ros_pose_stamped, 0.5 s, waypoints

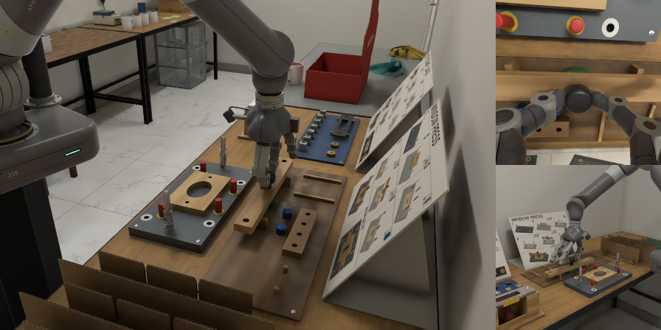R 460 396 887, -2 7 -100, -32 94 7, 28, tips 0 -27 175, 30 110 168, 0 24 177, -30 109 169. Base. Camera 960 -312 1364, -55 69 -46, 78 63 2
pose: {position: {x: 0.4602, y: 0.3961, z: 0.8871}, orientation: {x: 0.163, y: -0.986, z: -0.034, w: 0.003}}
gripper: {position: 0.0278}
thumb: {thumb_x: 0.0000, thumb_y: -0.0267, thumb_z: 0.1750}
index: {index_x: 0.0303, index_y: 0.1096, index_z: 0.1680}
middle: {middle_x: 0.0000, middle_y: 0.0244, middle_z: 0.1770}
ring: {ring_x: -0.0303, ring_y: 0.1086, ring_z: 0.1689}
base: {forward: 0.0000, left: 0.0000, turn_left: 0.000}

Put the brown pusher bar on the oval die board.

pose: {position: {x: 0.4087, y: 0.3575, z: 0.9440}, orientation: {x: 0.163, y: -0.986, z: -0.034, w: 0.002}}
gripper: {position: 0.0129}
thumb: {thumb_x: 0.0000, thumb_y: -0.0052, thumb_z: 0.1670}
index: {index_x: 0.0303, index_y: 0.0949, index_z: 0.1755}
middle: {middle_x: 0.0000, middle_y: -0.0077, middle_z: 0.1630}
ring: {ring_x: -0.0303, ring_y: 0.0975, ring_z: 0.1749}
base: {forward: -0.0001, left: 0.0000, turn_left: 0.000}
